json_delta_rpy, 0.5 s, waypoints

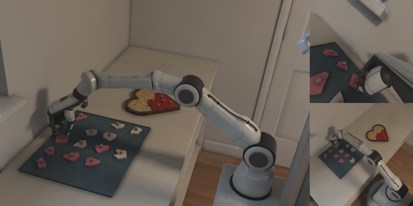R 894 52 828, 0 1 -100, 95 31 0, 5, tips 21 47 177, 23 86 178, 8 62 105, -14 57 94, -30 55 84. Base. Camera 157 1191 1775, 24 -83 -50, -95 -31 7

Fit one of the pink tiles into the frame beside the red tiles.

{"arm": {"position": {"x": -0.1, "y": 0.0, "z": -13.3}, "rotation": {"roll": 0.0, "pitch": -0.2, "yaw": 0.0}, "grip": 0.00, "thumb": {"thumb_x": 0.1, "thumb_y": 6.5, "thumb_z": -0.1}, "index": {"index_x": 1.1, "index_y": -3.2, "index_z": 1.0}, "middle": {"middle_x": -1.0, "middle_y": 0.0, "middle_z": 0.0}, "ring": {"ring_x": -0.1, "ring_y": -0.1, "ring_z": -0.1}, "little": {"little_x": 1.1, "little_y": 0.1, "little_z": -0.5}}, "base": {"forward": -0.1, "left": 0.0, "turn_left": 0.0}}
